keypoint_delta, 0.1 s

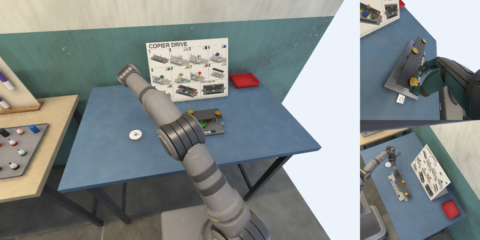R -66 480 485, 0 100 0, 100 0 -9, 34, tips 13 16 104, 20 63 105, 5 63 105. Base. Head -9 47. Camera 574, 0 73 69, 100 0 0

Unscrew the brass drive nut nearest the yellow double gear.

R503503495495501500504501499t500500500i500500500m500500500 B500500500
